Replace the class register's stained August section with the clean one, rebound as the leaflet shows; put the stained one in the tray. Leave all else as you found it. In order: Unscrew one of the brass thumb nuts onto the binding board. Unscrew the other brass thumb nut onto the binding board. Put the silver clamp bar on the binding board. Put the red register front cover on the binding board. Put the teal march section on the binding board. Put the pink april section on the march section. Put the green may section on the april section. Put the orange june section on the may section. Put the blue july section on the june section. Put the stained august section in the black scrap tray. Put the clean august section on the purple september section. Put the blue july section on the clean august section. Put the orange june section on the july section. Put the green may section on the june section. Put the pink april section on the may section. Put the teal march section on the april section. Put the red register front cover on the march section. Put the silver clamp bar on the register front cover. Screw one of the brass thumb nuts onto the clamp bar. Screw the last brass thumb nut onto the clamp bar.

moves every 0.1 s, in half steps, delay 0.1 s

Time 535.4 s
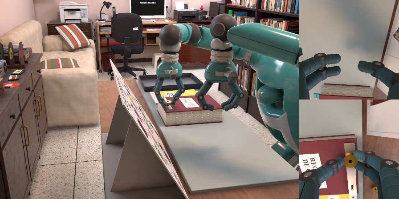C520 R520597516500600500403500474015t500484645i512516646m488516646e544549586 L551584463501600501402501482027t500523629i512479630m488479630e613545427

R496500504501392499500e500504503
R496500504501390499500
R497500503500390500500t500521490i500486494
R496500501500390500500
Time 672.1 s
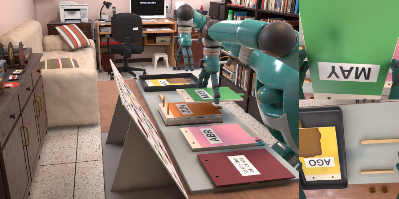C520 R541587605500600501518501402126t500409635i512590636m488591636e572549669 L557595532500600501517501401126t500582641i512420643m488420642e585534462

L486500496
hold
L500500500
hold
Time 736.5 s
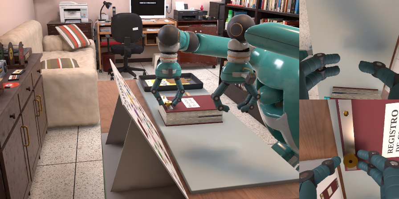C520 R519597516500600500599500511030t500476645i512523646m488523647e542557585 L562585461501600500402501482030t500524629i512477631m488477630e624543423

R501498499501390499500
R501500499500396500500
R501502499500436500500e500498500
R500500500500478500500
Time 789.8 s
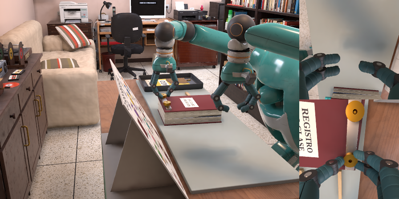C520 R516598537500600500401500484016t500483645i512515646m488516647e541549607 L562585460501600500402501482030t500524629i512477631m488477630e623544423

R499498501501612501500t500516493m500486494
R497498500500612500500
R499500501499610501500e504484499
R499498501499610501500
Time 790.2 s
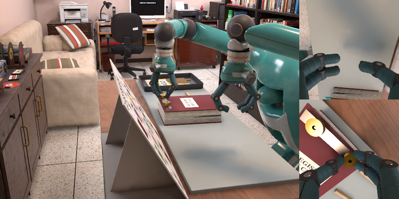C520 R516598536500600500422500563016t500483645i512515646m488516647e542546606 L562585460501600500402501482030t500524629i512477631m488477630e623544423

R497498500500610500500
R497498500500602500500
R499498501501564501500
R499498501500524500500t500514494i500491496m500487495
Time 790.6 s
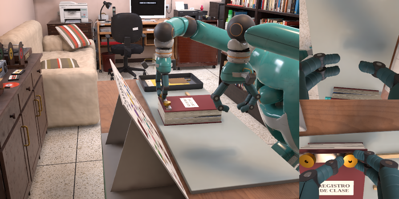C520 R515598536500600500492500600016t500483645i512515646m488516647e543544606 L562585461501600500402501482030t500524629i512477631m488477630e623544423

R499498501500504500500t500512495i500492497m500489496
Ri500493497
Rt500510496i500494498m500491497
R500498500500496500500t500504499i500498499m500497499
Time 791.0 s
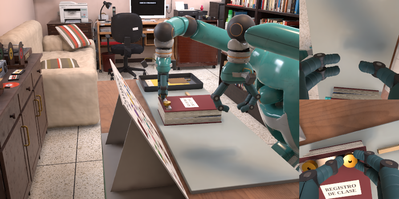C520 R515598536500600500502500600016t500482645i512515646m488516647e543543606 L562585461501600500402501482030t500524629i512477631m488477630e623544423

R500498500500486500500t500499500i500501500m500501500
R500500500500454500500t500498500i500502500m500502500e500500500
R501500501500420500500t500497500i500503500m500503500
R503500500501400499500t500496500i500504500m500504500
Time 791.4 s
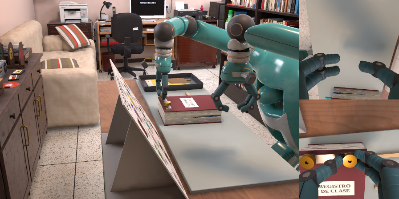C520 R515598537500600500478500597021t500480645i512517646m488519647e543544606 L562585461501600500402501482030t500524629i512477631m488477630e623544423

R503502500501392499500e496512498
R501502501500390500500
R503500503500390500500i500502500m500502499
R503500503500390497500e497510503
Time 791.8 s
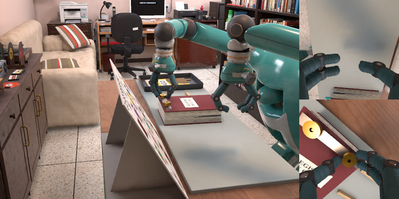C520 R516598537499600500414499551028t500477645i512521646m488522647e542546607 L562585461501600500402501482030t500524629i512477631m488477630e623544423

R500500503501390499500i500502500
R499500501500390500500
R500500500499390499500t500499500e497510503
R499502501501390499500
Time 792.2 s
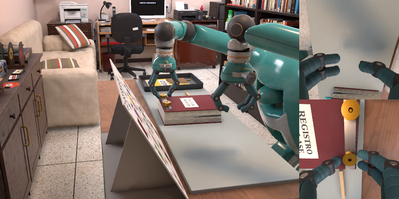C520 R516598537500600500404500471029t500477645i512523646m488523646e541549607 L562585461501600500402501482030t500524629i512477631m488477630e623544423

R499500501500390500500
R499500501500390500500e497508500
R497500503500390500500
R499500501501390499500
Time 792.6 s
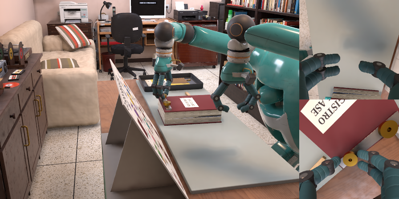C520 R515598538499600500457500410030t500476645i512523646m488523646e540551607 L562585461501600500402501482030t500524629i512477631m488477630e623544423

R500500500501390499500e499508499
R497500500500390500500
R497500500500390500500
R499500499501390499500e499508496
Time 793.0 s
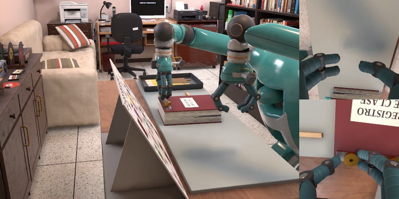C520 R515598538499600500538500408030t500476645i512523646m488523646e540553607 L562585461501600500402501483030t500524629i512477631m488477630e623544423

R499500499501390499500
R500500497501390499500e499506496
R500500497499390499500
R500502497499390499500
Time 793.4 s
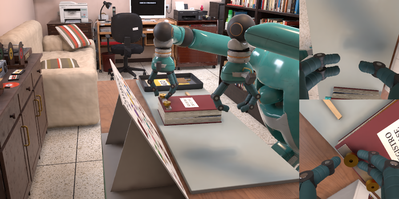C520 R515597537500600501594500466030t500476645i512523646m488523646e539555606 L562584461500600500402500482030t500524629i512477631m488477630e623544423

R499502499500390500500e497504497
R499500499500390500500
R500500497500390500500
R501500499500388500500e499504499
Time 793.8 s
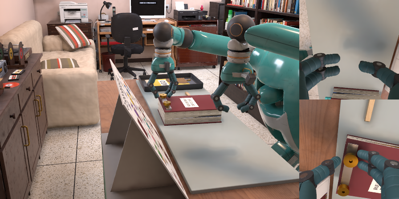C520 R515598537500600500593500537030t500476645i512523646m488523646e539556606 L562585461501600500402501482030t500524629i512477631m488477630e623544423

R501500499500396500500
R501500499500436500500
hold
hold
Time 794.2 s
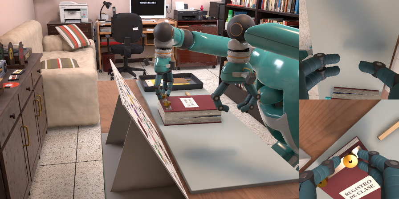C520 R515598537500600500548500588030t500476645i512523646m488523646e539557605 L562585461501600500402501483030t500524629i512477631m488477630e623544423

R500500500500500500500
hold
Rt500504500i500497500m500497500
R500498500i500496500m500496500
R500498500500502500500t500504500
R500498500500512500500t500504500i500496500m500496500
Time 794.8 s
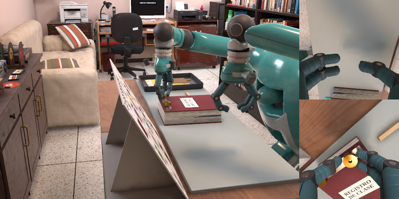C520 R515598537500600500546500589024t500479645i512520646m488521646e539557605 L562585461501600500402501482030t500524629i512477631m488477630e623544423

R500498500500524500500t500504500i500496500m500496500
R500500500500548500500i500499500m500498500
R499500501500570500500t500513495i500492497m500490497e500492500
R499500501500590500500t500521489i500485493m500483493
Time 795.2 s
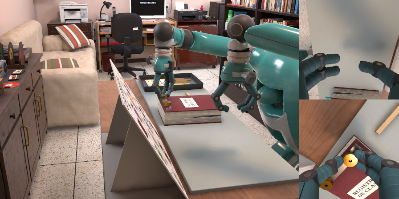C520 R515597537500600500569500573019t500482645i512517646m488519647e539557605 L562585461501600500402501482030t500524629i512477631m488477630e623544423

R500500503500604500500t500520490i500485494
R500498503500610500500t500519491i500485495m500484494e500492503
R500498503501610501500t500521490i500483494m500482493
R500498503501610501500t500524488i500480492m500480492
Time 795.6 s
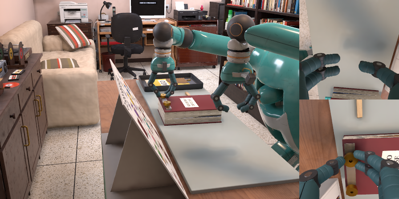C520 R515598537500600500600500504015t500484644i512516646m488517646e539556606 L562584461501600500402501482030t500524629i512477631m488477630e623544423

R500498503499610501500t500526486i500479491m500478491e503488506 Le500502500
R500498503499610501500t500525487m500479491
R500498503501610501500t500524488i500481492
R501498501501612501500t500523488m500480492e501492499
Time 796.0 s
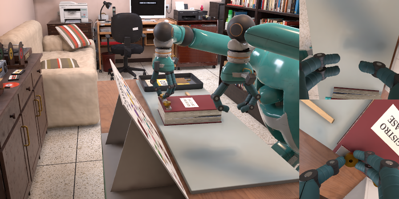C520 R515598538500600500570500429015t500485644i512516646m488517646e540554607 L562585461501600500402501483030t500524629i512477631m488477631e623544423

R500498500501612501500
R500498500499610501500t500522489i500482493m500481493e504484504
R500498500499610501500
R499498501501610501500m500482493
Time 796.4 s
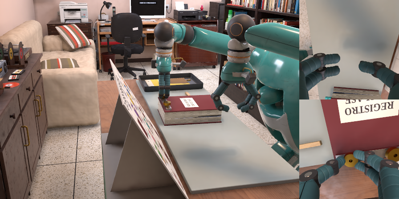C520 R516598538500600500505500400015t500485644i512516646m488517646e540552607 L562584461500600500402501482030t500524629i512477631m488477630e623544423

R499498501501610501500t500521490i500483493
R499498501501612501500e504484499
R499498501500612500500
R499498501499612501500t500520490m500483493
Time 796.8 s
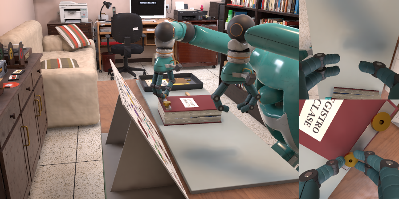C520 R516598537500600501422500437015t500484644i512516646m488517646e541550607 L562585460501600500402501482030t500524629i512477631m488477630e623544423

R497498500501610501500t500520491i500484494
R497498500501610501500t500519491m500484494e503488494
R499498501501612501500i500485494
R499496501499612501500e504482499
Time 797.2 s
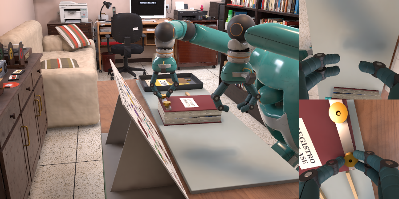C520 R516598537500600501401500515015t500484645i512515646m488517646e541548607 L562585460500600500402501482030t500524629i512477631m488477630e623544423

R497498503500612500500t500519491i500486494m500485494
R497498503500612500500t500518492i500486495
R497496503501612501500i500487495e506484497
R497496503501610501500
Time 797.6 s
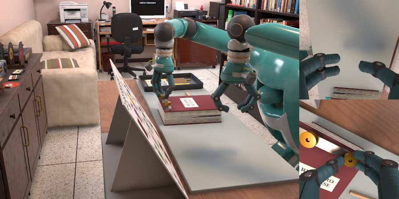C520 R516598536500600500437500577015t500484645i512515646m488517646e542546606 L562585460501600500402501482030t500524629i512477631m488477630e623544423

R499498501499604501500
R499496501499566501500
R500496503500524500500t500518492i500488495m500486494
hold
